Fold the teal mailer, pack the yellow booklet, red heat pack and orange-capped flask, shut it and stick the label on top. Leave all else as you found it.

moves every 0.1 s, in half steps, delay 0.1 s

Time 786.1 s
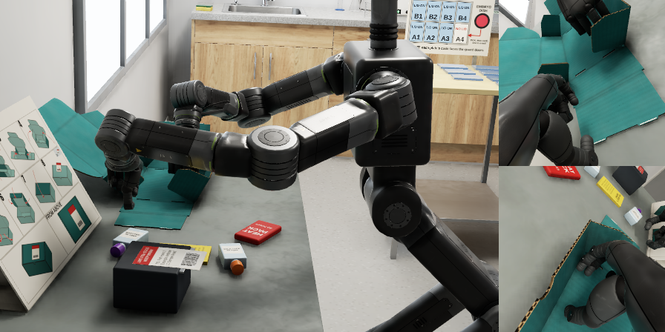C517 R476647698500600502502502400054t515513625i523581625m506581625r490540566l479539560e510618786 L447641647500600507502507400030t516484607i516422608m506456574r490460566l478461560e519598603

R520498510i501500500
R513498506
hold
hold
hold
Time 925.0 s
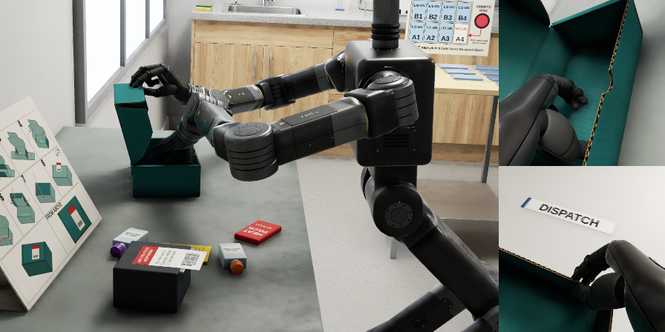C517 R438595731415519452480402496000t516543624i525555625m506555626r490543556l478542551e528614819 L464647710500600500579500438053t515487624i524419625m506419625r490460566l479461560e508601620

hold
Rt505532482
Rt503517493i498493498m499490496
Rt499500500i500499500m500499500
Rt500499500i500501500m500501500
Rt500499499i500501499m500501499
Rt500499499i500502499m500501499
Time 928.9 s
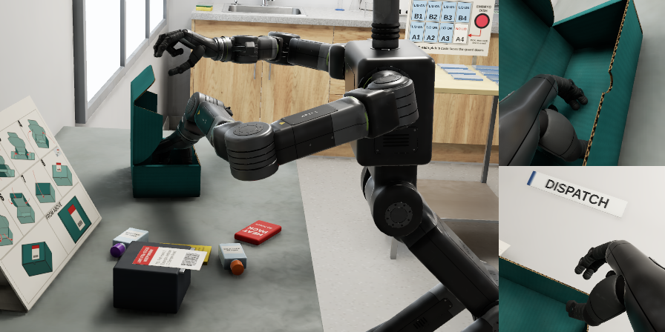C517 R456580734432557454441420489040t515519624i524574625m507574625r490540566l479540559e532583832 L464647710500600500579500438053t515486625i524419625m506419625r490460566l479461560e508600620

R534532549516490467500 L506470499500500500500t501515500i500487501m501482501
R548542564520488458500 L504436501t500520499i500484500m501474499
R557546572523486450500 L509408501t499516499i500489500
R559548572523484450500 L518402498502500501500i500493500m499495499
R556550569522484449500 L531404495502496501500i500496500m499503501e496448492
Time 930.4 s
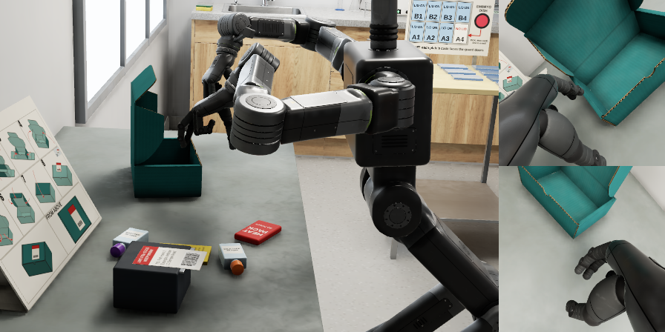C517 R495617783539592494421530446040t515519624i524574625m507574625r490540566l479540559e558574844 L486617687498600500600502498096t515509624i524399626m506397626r490460566l479461560e513583607

R508508506505498493500 L512504415498516499500
L501504410498536499500
L493504407500550500500
L489506406500558500500
L487506405500562500500
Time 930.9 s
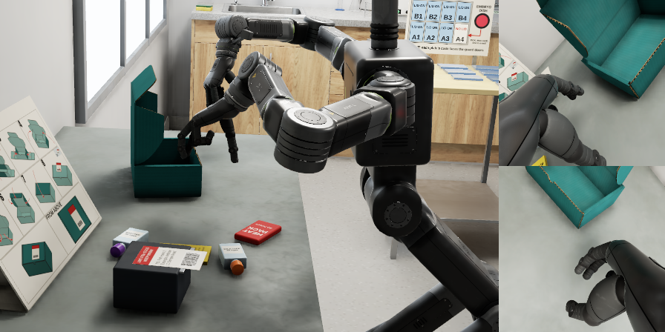C517 R496618784542591496423533446040t515519624i524574625m507574625r490540566l479540559e557574844 L486619665499600500595501468096t515509624i524399626m506397626r490460566l479461560e538585585

L485504404500564500500
L484504405502564501500
L484506405502564501500
L482506404502564501500
L484506405500564500500
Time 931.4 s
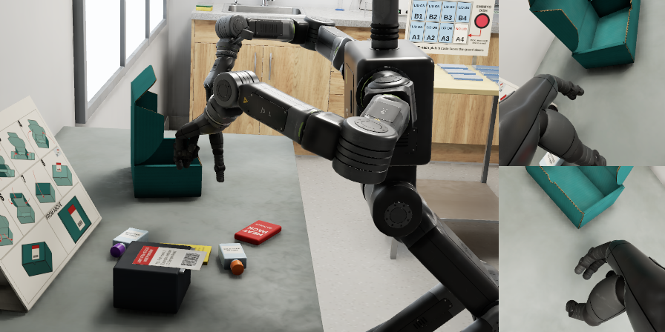C517 R496618783542591496423533446040t515519624i524574625m507574625r490540566l479540559e557574844 L482620642499600501566502425096t515509624i524399626m506397626r490460566l479461560e558585576

L484506405500564500500
L486506406500564500500
L485506408499564502500
L485506408497564500500e455500515
L487510412497562500500e450500518
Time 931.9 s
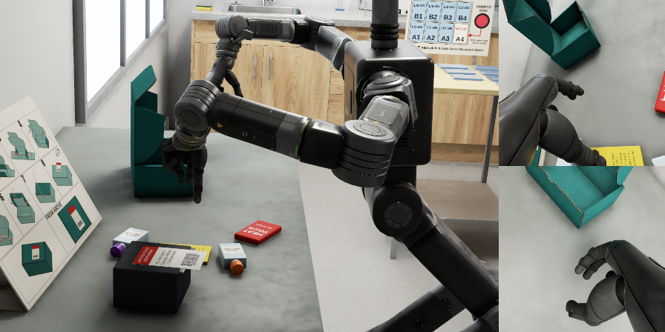C517 R496618783542591496423533446040t515519624i524574625m507574625r490540566l479540559e557574844 L479622619499600502519502402096t515509624i524399626m506397626r490460566l479461560e553586577

L488526430498548499500
L494544454498534499500
L499552477
L500544493497508500500
L500526500
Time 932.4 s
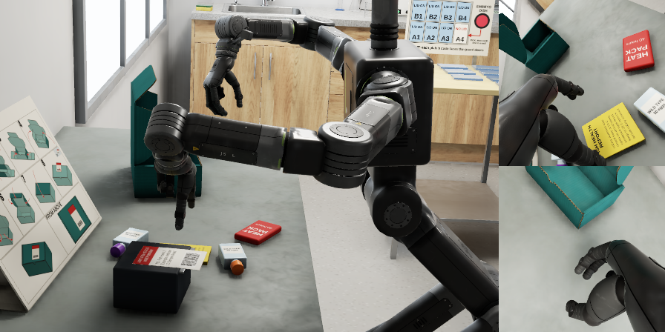C517 R496618783542591496423533446040t515519624i524574625m507574625r490540566l479540559e557574844 L477631608500600502493502400096t515509624i524399626m506397626r490460566l479461560e547589580

hold
hold
hold
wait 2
R505498503
hold
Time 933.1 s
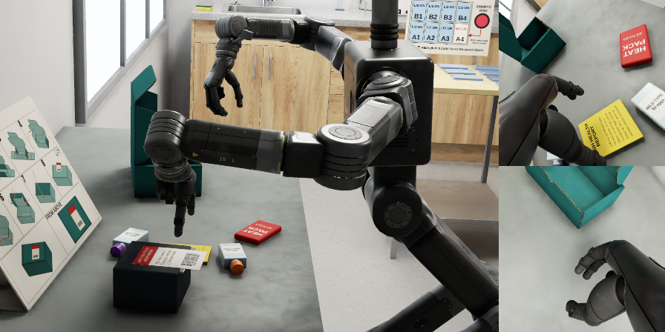C517 R496618783542591496423533446040t515519624i524574625m507574625r490540566l479540559e557574844 L477633609500600502493502400096t515509624i524399626m506397626r490460566l479461560e547589580

R505498503
hold
L502498501
hold
L502502501
L503512500
L503526500500498500500
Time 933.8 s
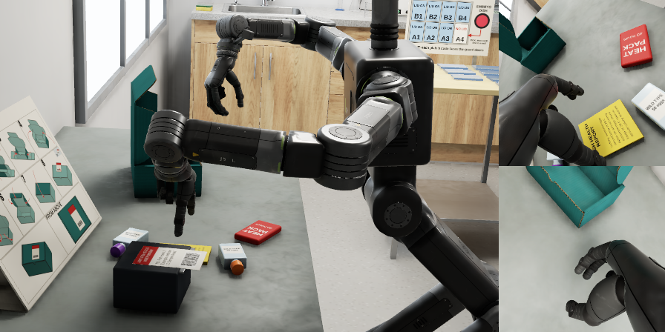C517 R496618784542591496423533446040t515519624i524574625m507574625r490540566l479540559e558574844 L477633609500600502493502400096t515509624i524399626m506397626r490460566l479461560e547589580

L506544499
L506556499
L504556498
L503548500
L503534500
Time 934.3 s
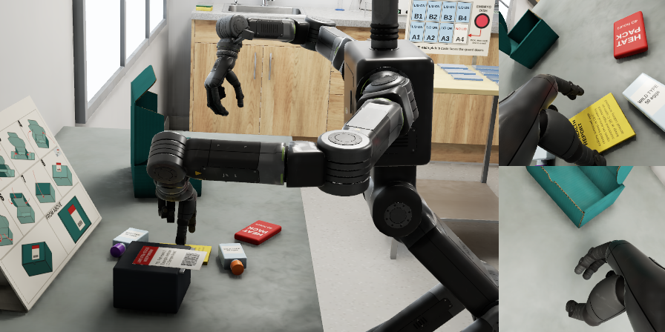C517 R496618784542591496423533446040t515519624i524574625m507574625r490540566l479540559e558574844 L478644608500600502494502400096t515509624i524399626m506397626r490460566l479461560e548593580

L502522501
hold
L502502501
hold
hold
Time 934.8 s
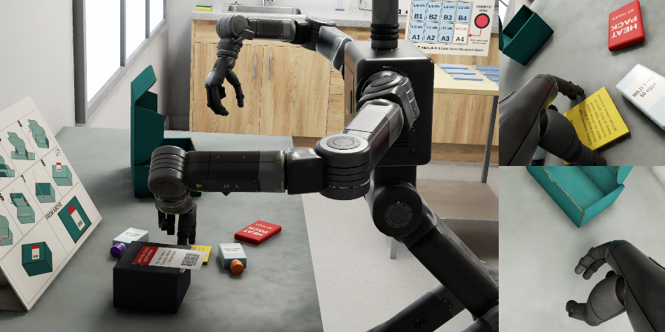C517 R496618784542591496423533446040t515519624i524574625m507574625r490540566l479540559e558574844 L478648608500600502494502400096t515509624i524399626m506397625r490460566l479461560e548594580

Lt500494501i500501500m500504500
Lt500493501i500502500m500505500
Lt500493500i500501499
Li500498499m500505500
Lt500494500m500505500
Lt500493500m500505500
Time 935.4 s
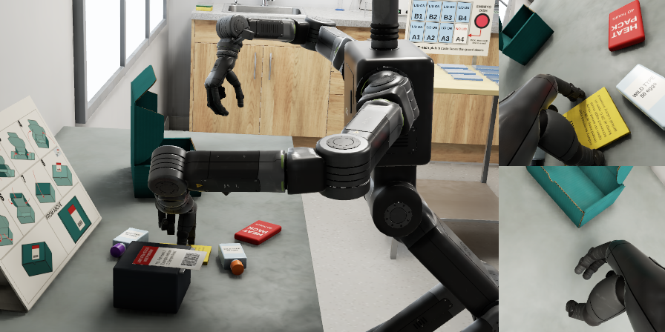C517 R496618784542591496423533446040t515519624i524574625m507574625r490540566l479540559e558574844 L478648608500600502494502400084t515502624i523404627m506403625r490460566l479461560e548594580

Lt500492501i501492498m500506501
Lt500492501m500505501
Lt500493500m500505500
Lm500505500
Lt500495500m500505500
Lt500493501i500503501m500503500
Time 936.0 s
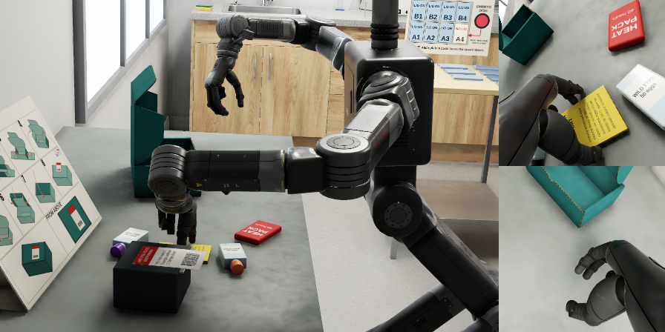C517 R496618784542591496423533446040t515519624i524574625m507574625r490540566l479540559e558574844 L478648608500600502494502400079t515496624i524396625m506409625r490460566l479461560e548594580

Lt500485500i499507502m500507499r500500498l501499498
Lt501476499i499511503m500511499r500500497
Lr500500497l501500497
Lt501477498i500506501m500513499r500500497l500500497
Li500503500m500515498r500500497
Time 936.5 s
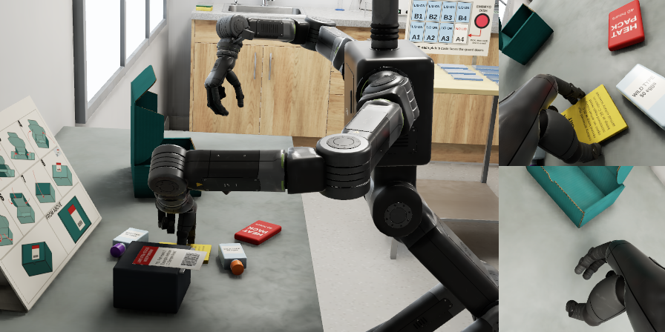C517 R496618784542591496423533446040t515519624i524574625m507574625r490540566l479540559e558574844 L478648608500600501494501400071t515493625i523406628m506408625r490460562l479461556e548594580

Lr500500497l500500498
Lr500500497l501499498
hold
L502494501r500499498l500499498
L502480501
L500454500
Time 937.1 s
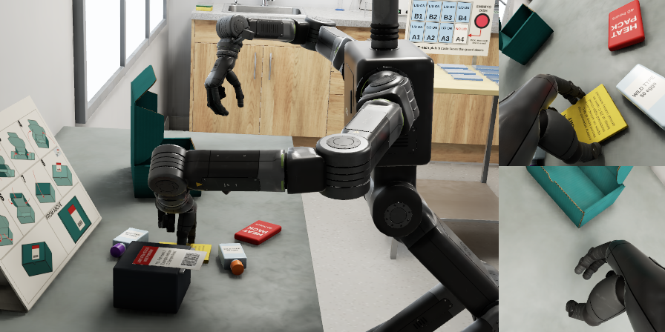C517 R496618784542591496423533446040t515519624i524574625m507574625r490540566l479540559e558574844 L478648608500600501494501400070t516492624i523406627m506408625r491459558l479459553e548593580

L500428500t499479498m500516499r499499499l500499499
L502408501
L502398504500498500500e497468498
L502400514500494500500t500480498i500503501m500517498r500499499
L505412528500486500500
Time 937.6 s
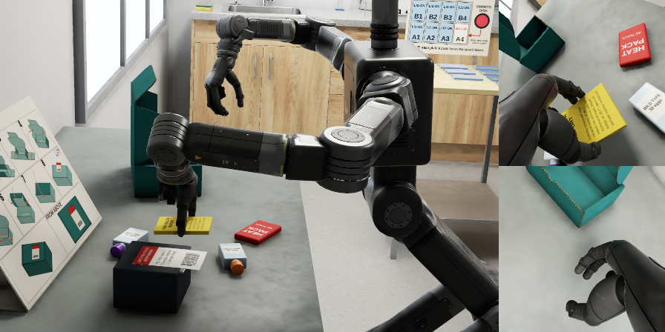C517 R496618784542591496423533446040t515519624i524574625m507574625r490540566l479540559e558574844 L478629609500600502494502400070t515491624i523406627m506407625r490458557l478458552e548587579

L511438554500474500500
L514462581500462500500
L518482602500452500500
L519492612500448500500
L519496614502446501500
